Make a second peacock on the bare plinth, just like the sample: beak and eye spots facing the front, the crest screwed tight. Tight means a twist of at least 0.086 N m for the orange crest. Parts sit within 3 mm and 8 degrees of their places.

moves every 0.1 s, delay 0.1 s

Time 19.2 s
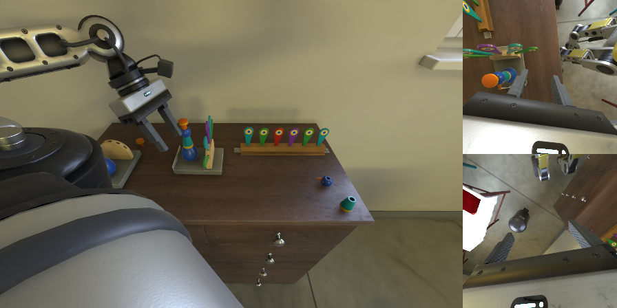C544 R577527237500600500430500571110e610505182 L473569332536592486463500407048e396522302 E545544

L566501489500501501500
L566500490501501501500
L565501490501501502500
L565502489501501502500
L564506489501501503500e575521543
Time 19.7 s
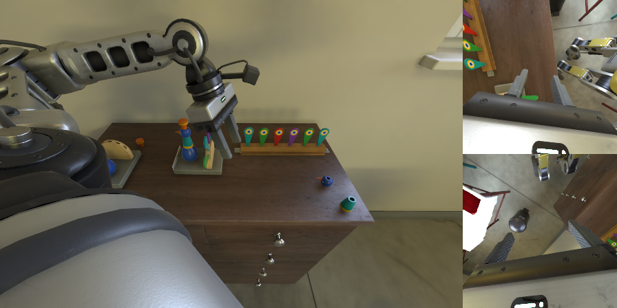C544 R577527237500600500430500571110e610505182 L509570325532594486461499408048e426535336 E545544

L563511490502501504500e579515531
L561516491503501506500
L559521491504501507500
L558525491505501508500
L557527492505502509500
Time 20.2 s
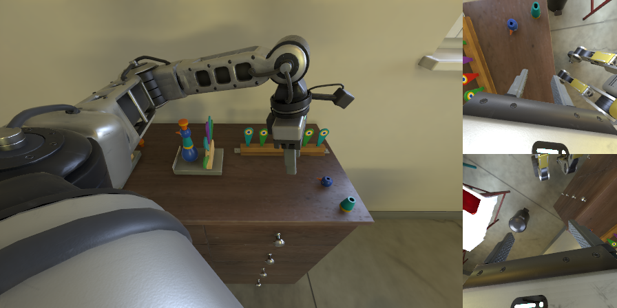C544 R577528237500600500430500571110e610506182 L543579319521597490459499409048e469543345 E545544

L556528492504502509500
L555528492505501509500
L551526493505501508500
L544523494504501507500
L529520497503501504500
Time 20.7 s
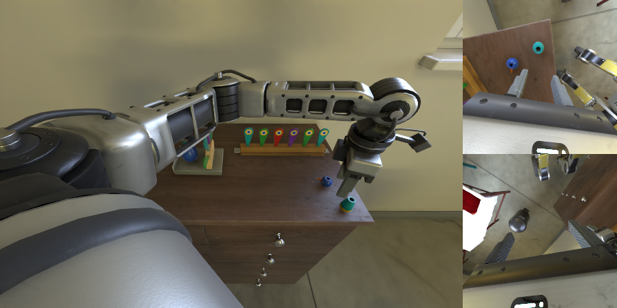C544 R577527237500600500430500571110e610506182 L573593314503600498457499410048e505545332 E545544

L515518500
L505511502501500500500
L501504501500500500500
hold
hold
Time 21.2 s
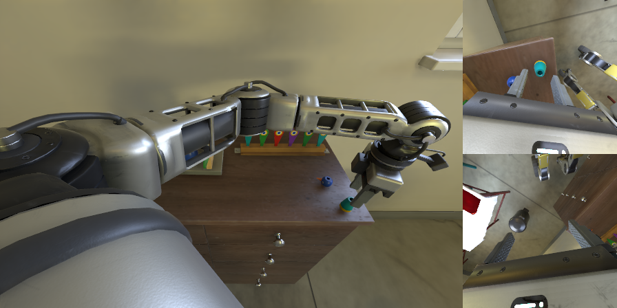C544 R577527237500600500430500571110e610506182 L579599313500600500457500410048e509546328 E545544

hold
L500509500
L500518499
L500522499
L500522500
L499519500
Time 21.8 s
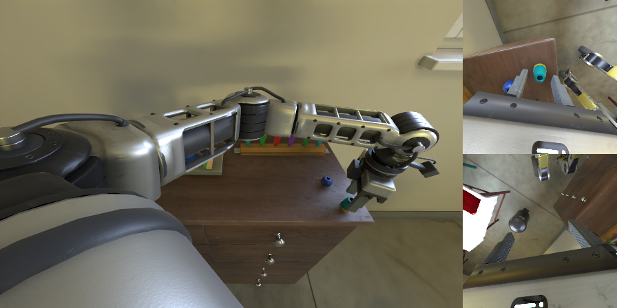C544 R577527237500600500430500571110e610506182 L579607313500600500457500410048e509550327 E545544

L500513500
L500506500
L500502500
hold
L500500500500500500460
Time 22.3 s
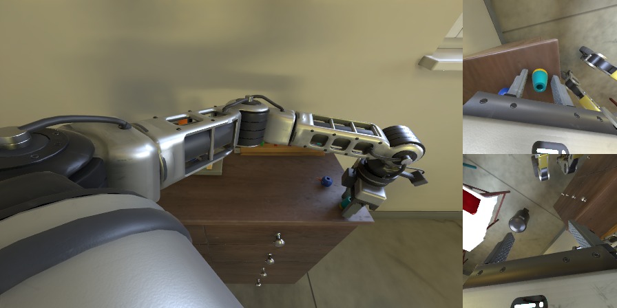C544 R577527237500600500430500571110e610506182 L579612313500600500457500410048e509552327 E545544

L500500500500500500460
L500500500500500500466
hold
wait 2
L498487500
L493474501
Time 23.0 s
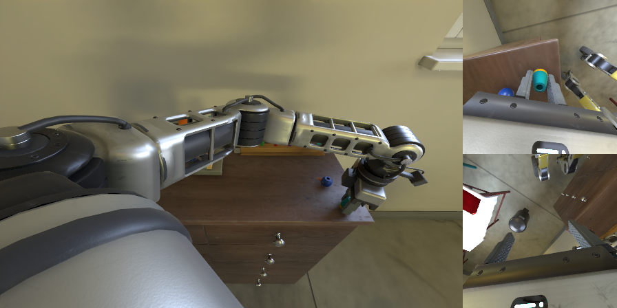C544 R577527237500600500430500571110e610506182 L579611313500600500457500410029e508551327 E545544

L477469504500498500500
L460471506500497500500
L449472508500496500500
L444471509499496501500
L442472509499496502500
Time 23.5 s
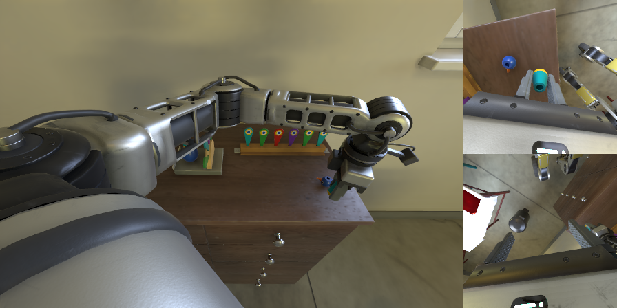C544 R577527237500600500430500571110e610506182 L560595316501600500461501408029e489545340 E545544

L442472509500496501500
L441472509500496501500
L441472509499496501500
L441473509499496501500
L441475509500496501500
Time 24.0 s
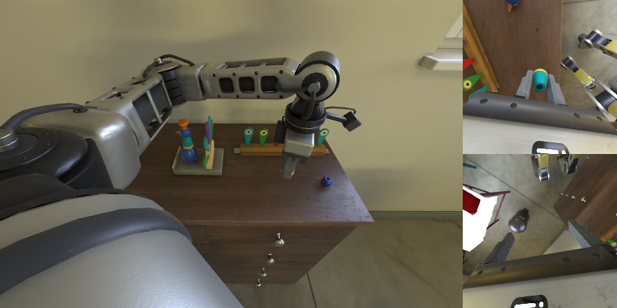C544 R577527237500600500430500571110e610506182 L528579322501600500468500405029e458538346 E545544

L439479509500496501500
L437483510499496501500
L437489510499496501500
L436493509499496501500
L435496509500496501500
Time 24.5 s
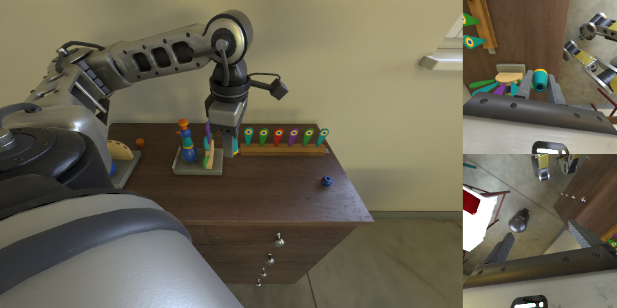C544 R577527237500600500430500571110e610506182 L494570328501600500476500403029e421532333 E545544

L435497510500496501500e439490443
L436497510500496500500e450494438
L436498510500496500500
L435498510499496501500
L435498510499496501500e479491442
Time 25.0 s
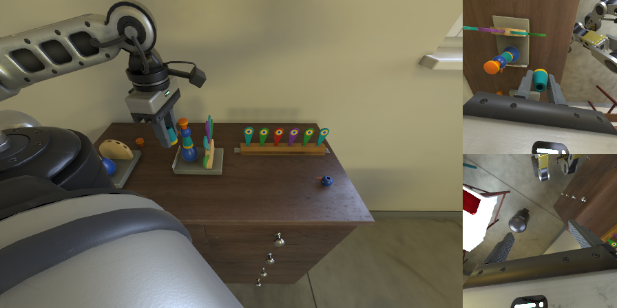C544 R577527237500600500430500571110e610505182 L459568334501600500483500401029e394527299 E545544

L436498511500496501500e486490448
L436497511501496501500e492494457
L436497510501496501500e496500467
L437498510500496500500e498501476
L445500509500496500500e499501484
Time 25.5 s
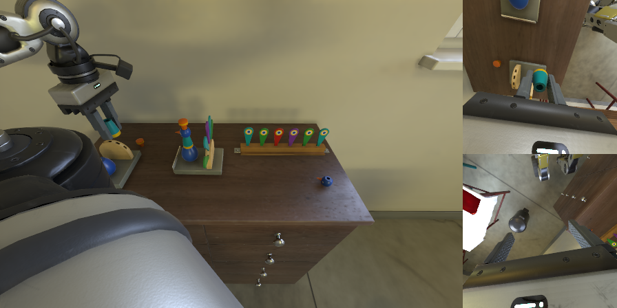C544 R577527237500600500430500571110e610505182 L423566340501600500491500400029e389525277 E545544

L456502507500497501500e500500492
L473509505e500502497
L488515503
L496511502
hold
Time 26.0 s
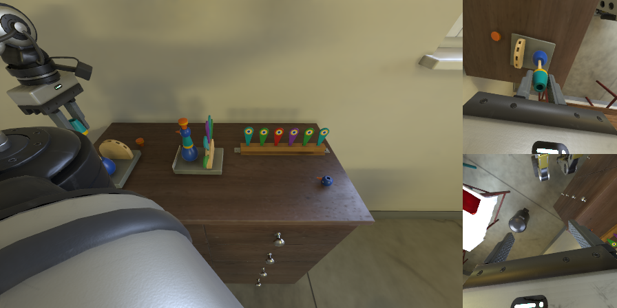C544 R577527237500600500430500571110e610505182 L407570343500600500494500400029e388526274 E545544

hold
L501500500
L501502500
L500505500500499500500
L500506500
L500506500
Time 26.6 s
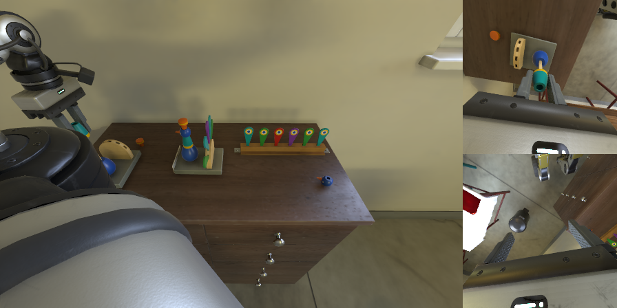C544 R577527237500600500430500571110e610505182 L407572343500600500495500400029e388526274 E545544

L500505500
L500505500
L500506500
L500506500
L500505500
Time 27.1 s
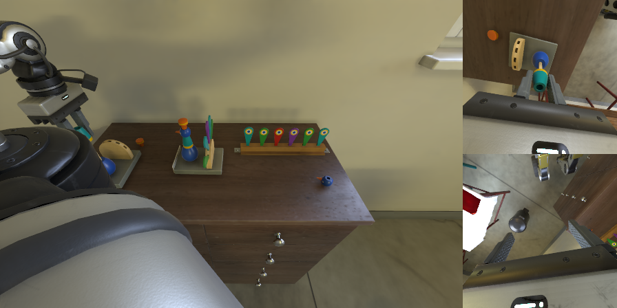C544 R577527237500600500430500571110e610505182 L407575343500600500495500400029e388527274 E545544

L500505500
L500505500
L500503500
hold
hold
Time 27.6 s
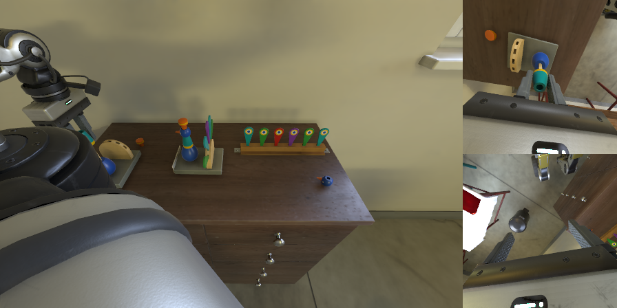C544 R577527237500600500430500571110e610505182 L407577343500600500495500400029e388527273 E545544

L500510500
L500521500e499507498
L500527500e499509498
L500528500e500508501
L500523500
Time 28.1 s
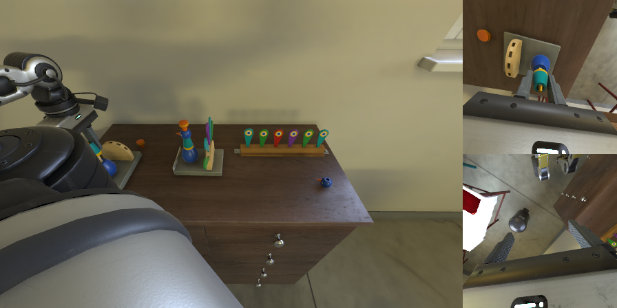C544 R577528237500600500430500571110e610506182 L407589343500600500495500400029e388531273 E545544

L500515500
L500507500
hold
hold
L500501500500500500515
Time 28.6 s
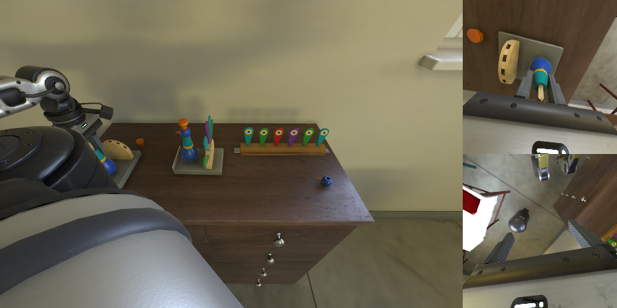C544 R577527237500600500430500571110e610505182 L407592343500600500495500400029e388531273 E545544

L500501500500500500513
hold
hold
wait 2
L500486500
L500471500
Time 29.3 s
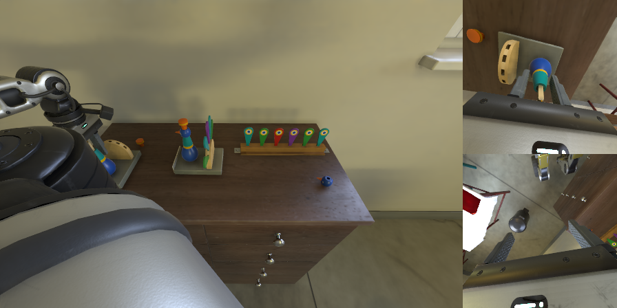C544 R577527237500600500430500571110e610505182 L407590343500600500495500400042e388531273 E545544

L501460500500501500500e500492498
L503454500500502500505e500494501
L509455501500502500500
L518461503500503500500
L537473505499505500500
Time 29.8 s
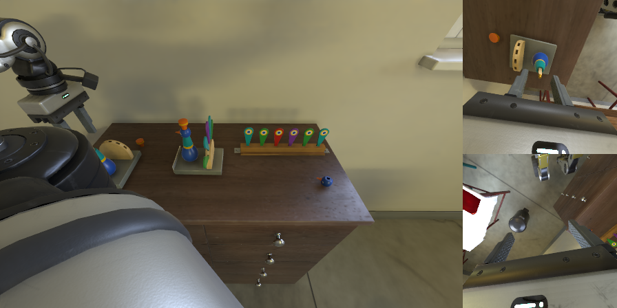C544 R577527237500600500430500571110e610506182 L410569343500600501492501400047e389526276 E545544

L554484508499505500500e504484529
L562493509500505500500e507485536
L564499508500505500500e510495544
L564501506500505499500
L565501504500505499500
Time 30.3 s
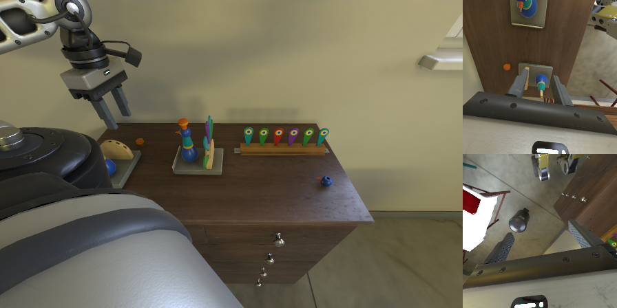C544 R577527237500600500430500571110e610506182 L441563346499600500483500402047e393521297 E545544

L565500500500505500500
L565500497500505500500
L564500493500505499500
L563500490500505499500
L563501488500505500500
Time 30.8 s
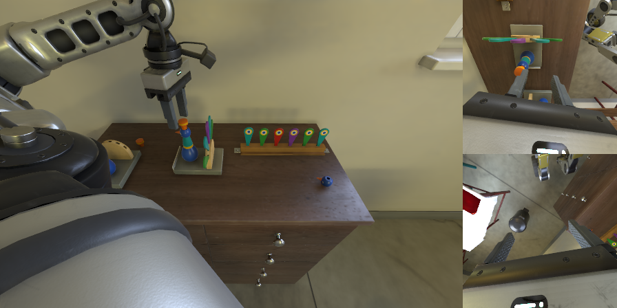C544 R577527237500600500430500571110e610505182 L477563344500600500473500404047e413530327 E545544

L563503488500505500500e559519543
L563507488500505499500e560511533
L563511489500505499500e557501525
L561518492500505499500e553497518
L560523495500505499500e554501512
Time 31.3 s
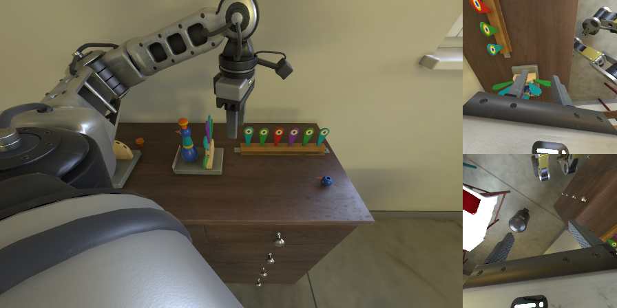C544 R577527237500600500430500571110e610506182 L511567337500600500464500407047e446535344 E545544

L558527497500505500500e555510507
L557530498500505500500e551511503
L557532498500505499500
L557531498500505499500
L557531498500505499500
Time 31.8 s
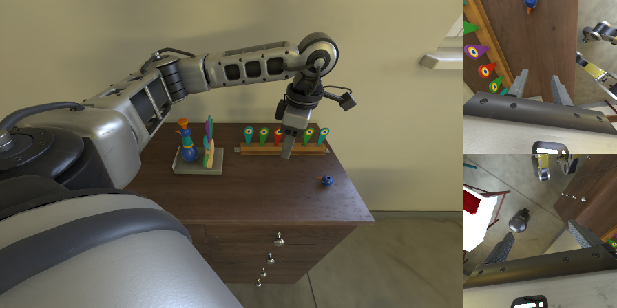C544 R577527237500600500430500571110e609505182 L544581335499600500456499410047e477539344 E545544

L556531499500505499500
L551529499501505499500
L544526499501504499500
L529522500500503499500
L514519501
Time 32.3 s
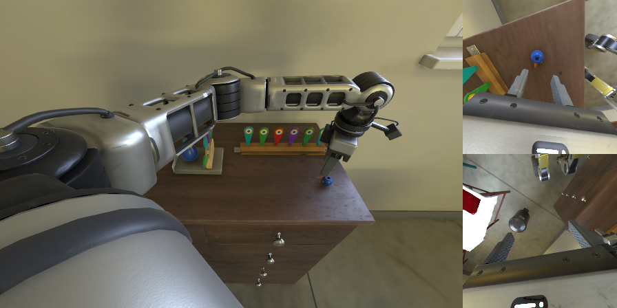C544 R577527237500600500430500571110e609505183 L571597333499600500449499414047e500544335 E545544

L505512503
L501504502
hold
hold
hold
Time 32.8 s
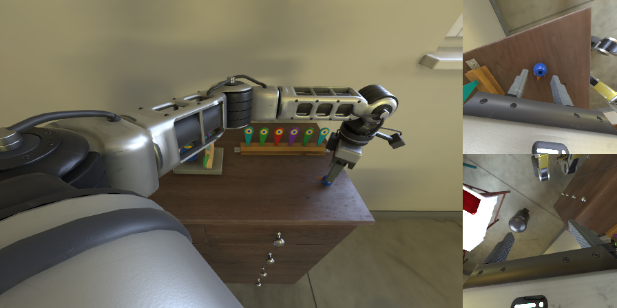C544 R577527237500600500430500571110e610505182 L573601333500600500448500415047e501546334 E545544

hold
L500512499500498499500
L499523499500497499500
L499524500500498500500
L500518500
L500510499
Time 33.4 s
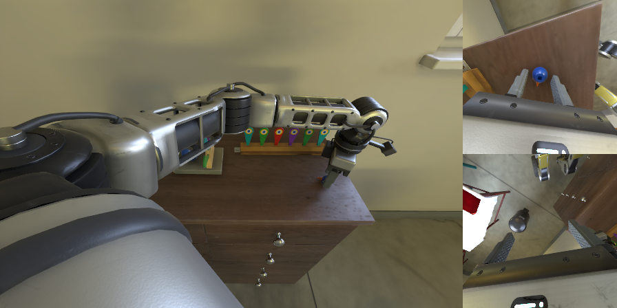C544 R577527237500600500430500571110e610505182 L573609333500600500450500413047e501550333 E545544

hold
hold
L500500500500500500460
L500500500500500500460
L500500500500500500464
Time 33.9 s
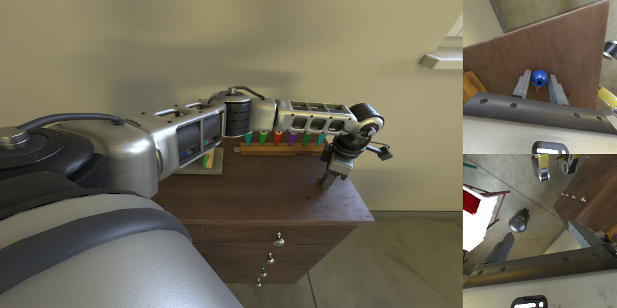C544 R577527237500600500430500571110e610505182 L573611333500600500450500413029e501550333 E545544

hold
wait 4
L499486500500499500500
L495472501500497500500
L482461501500491500500
L468456501500485500500
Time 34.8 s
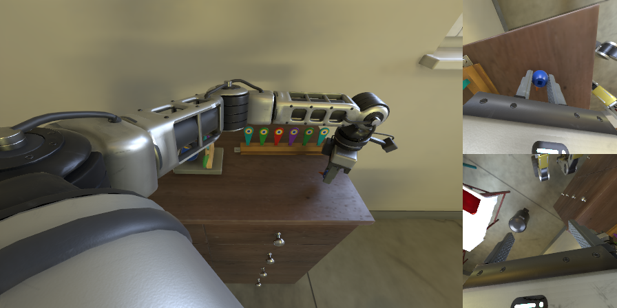C544 R577527237500600500430500571110e609505182 L567597333501600500459501409029e497546336 E545544

L461453502500481500500
L457453502499480501500
L454456502499479501500
L451460502500478501500e456478511
L445468502500478501500e450480508
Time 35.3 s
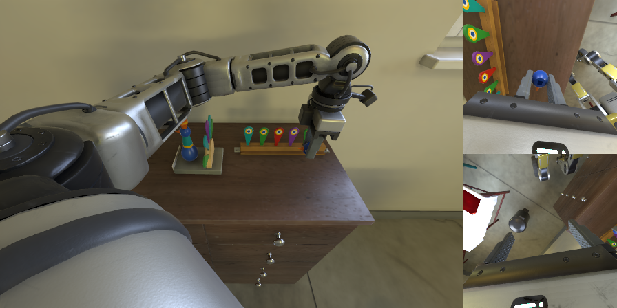C544 R577527237500600500430500571110e610505182 L545575335501600501494501400029e475536345 E545544

L441477502499478501500e444487504
L438487503499478501500
L437494503499479501500
L436497502499479501500
L435499502499479501500
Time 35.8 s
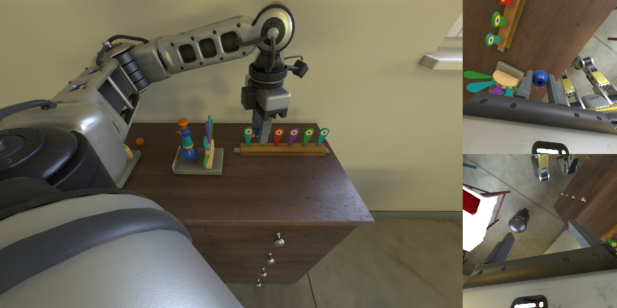C544 R577527237500600500430500571110e610505182 L508568337501600500538500407029e442532343 E545544

L435499503499479500500
L436499503499479500500
L436499502500479501500
L436499502500479501500
L436498503499479501500
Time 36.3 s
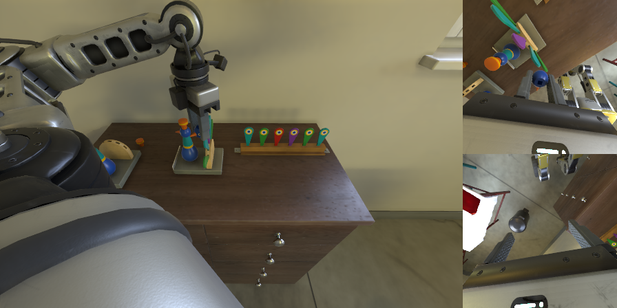C544 R577527237500600500430500571110e610505182 L472568339501600500571500430029e407529322 E545544

L436498503499480501500
L436498503500480500500
L436498503500479500500
L437499502500479501500e484486446
L437499503500480501500e490483451
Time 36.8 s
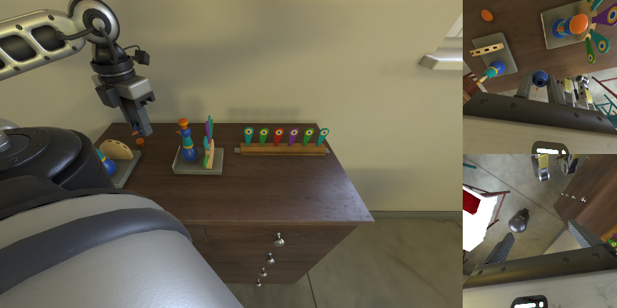C544 R577527237500600500430500571110e610505182 L441567341501600500591499459029e391525290 E545544

L437498503500480501500e494492460
L439498503500480501500
L446500503500483501500
L457503502500487501500
L475509501501492500500
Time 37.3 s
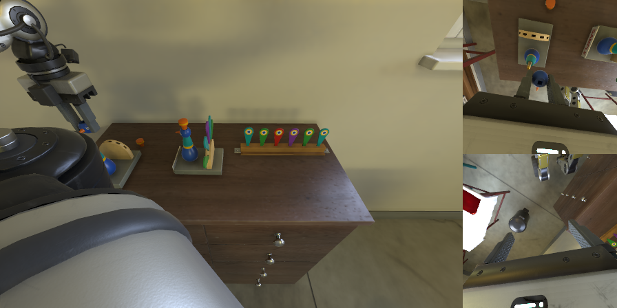C544 R577527237500600500430500571110e610506182 L408567343500600500600500493029e389522274 E545544

L490514501501496500500
L497511501500499501500
L500504500
hold
hold
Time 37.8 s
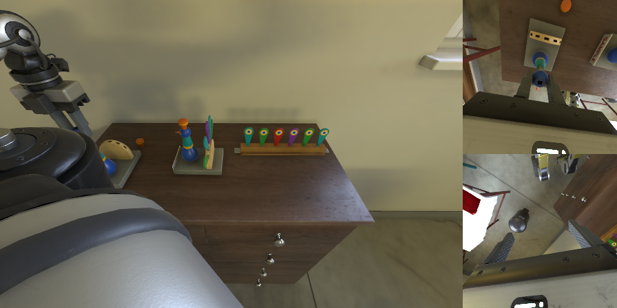C544 R577527237500600500430500571110e610506182 L407571343500600500600500495029e389522273 E545544

hold
L500501500
L501503500
L501505499
L501506499
L500506500
L500506500
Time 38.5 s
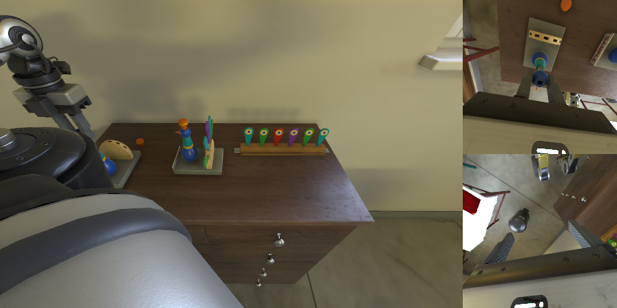C544 R577527237500600500430500571110e610506182 L407573342500600500600500495029e389523273 E545544

L500505500e499506499
L500505500e499506499
L500506501e500502501
L500506500
L500505500
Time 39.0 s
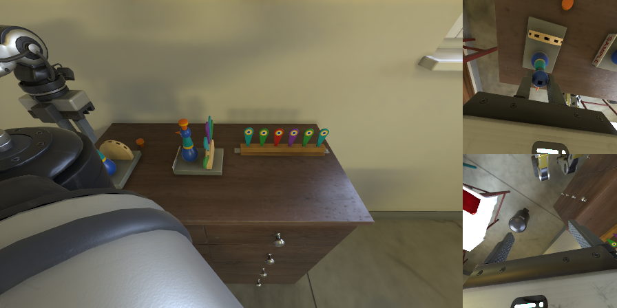C544 R577527237500600500430500571110e610506182 L407576343500600500600500495029e388524273 E545544

L500506500
L500506500
L500505500
L500505500
L500506500
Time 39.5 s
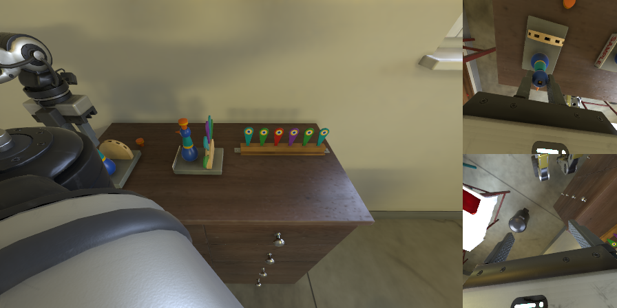C544 R577527237500600500430500571110e610505182 L407579342500600500600500495029e388525273 E545544

L500506500
L500505500
L500505500
L500504500
hold
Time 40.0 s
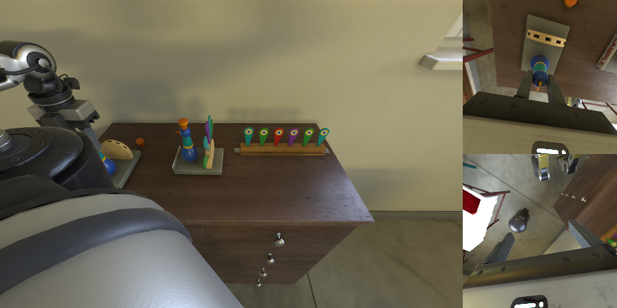C544 R577527237500600500430500571110e610505182 L407582342500600500600500495029e388525273 E545544

hold
L500500500
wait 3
L500500500500500500514
hold
hold
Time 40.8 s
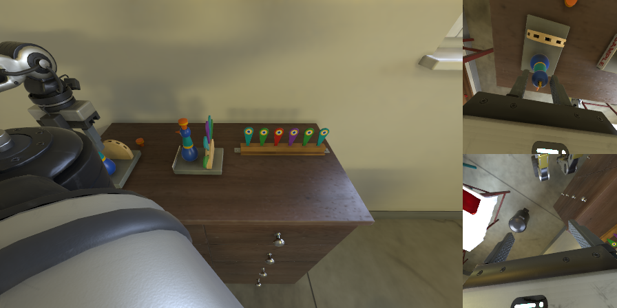C544 R577527237500600500430500571110e610505182 L407582342500600500600500495043e388525273 E545544

hold
L500487500
L500475502500499500500
L502477509500494500500
L505487520500489500500
L509503535500481500500e503502537
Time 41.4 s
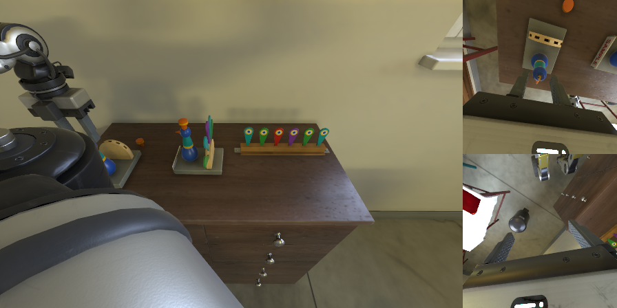C544 R577527237500600500430500571110e610505183 L408574345500600501600500501043e389522277 E545544

L512518548500473500500
L513530552500469500500
L512536551500468500500
L511538545500470500500
L509538536501474501500
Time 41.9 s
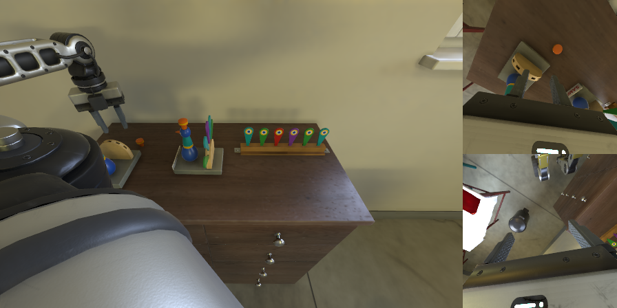C544 R577527237500600500430500571110e610505182 L415587371500600499586500552043e396526305 E545544

L506531523501482501500
L502522511501491500500
L500512504501497500500
hold
hold
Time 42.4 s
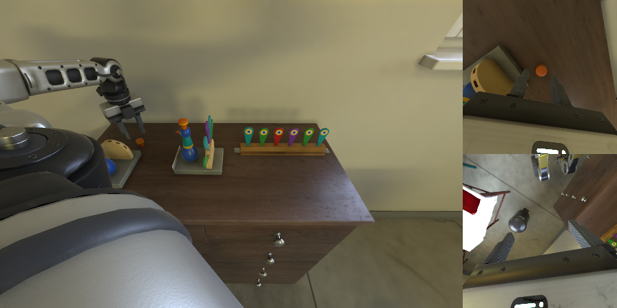C544 R577527237500600500430500571110e610505182 L417599380500600500571500570043e400527312 E545544

L499500500
hold
hold
L501510501
L503520502
L502521502
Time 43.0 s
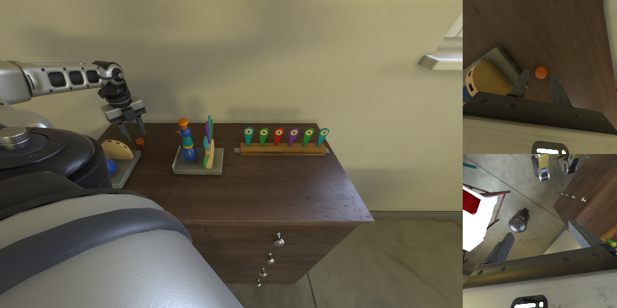C544 R577527237500600500430500571110e610505182 L418604380500600500572500570043e401528313 E545544

L501517501
L500509500
hold
hold
L500500500500500500473
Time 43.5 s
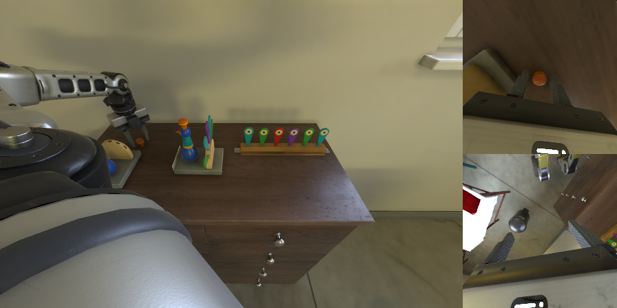C544 R577527237500600500430500571110e610505182 L418608380500600500572500570043e402528315 E545544

hold
hold
hold
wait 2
L500485500500498500500e496503495
L500469499500495500500e494501491
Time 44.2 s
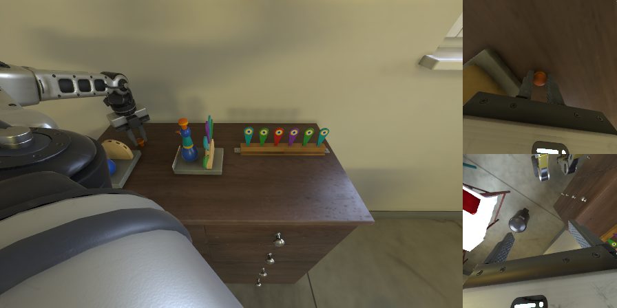C544 R577527237500600500430500571110e610505182 L418606380500600500571500571025e401529314 E545544

L499453497500484500500
L498443494500473500500
L497440490500466500500
L496443484499463500500
L493453473499462500500e490497479
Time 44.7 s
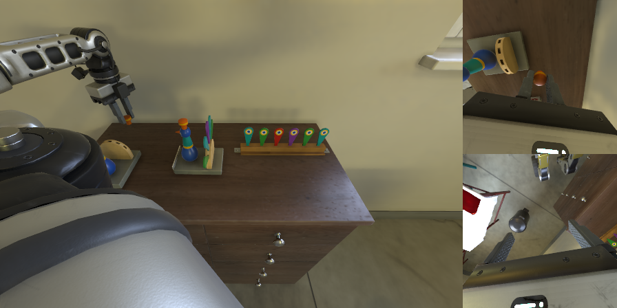C544 R577527237500600500430500571110e610505182 L416573374500600501520499598025e397525306 E545544

L490464462499461500500e487497470
L487477451499461499500e485487454
L485487444499463499500e487482445
L486492446499468500500e491489446
L489497455499474500500e495496454
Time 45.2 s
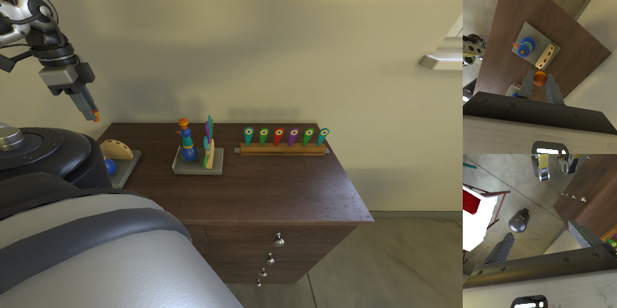C544 R577527237500600500430500571110e610505183 L409564350499600501459499591025e390520282 E545544

L494508472499484499500
L498516488499493499500
L499512497
L500504499500499500500
L500500499
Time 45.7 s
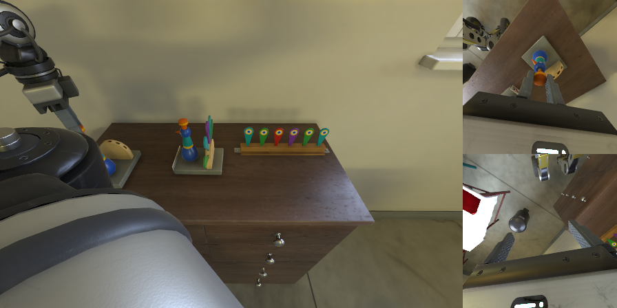C544 R577527237500600500430500571110e610505182 L407568342500600500445500584025e389521273 E545544

hold
hold
hold
L500502501
L500505501
L500506501
